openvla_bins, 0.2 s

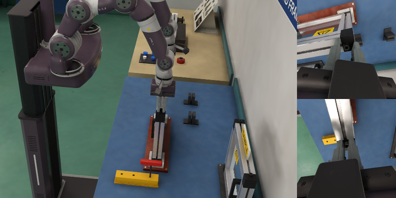R 52 37 1540, -5 82 56, 100 9 -4, 11. L 78 -128 1791, -6 83 56, 47 -47 75, 26. Base. Camera 1191, 6 -83 -55

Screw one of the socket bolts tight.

128 128 128 128 134 132 1 129 128 128 126 132 132 1 128 128 128
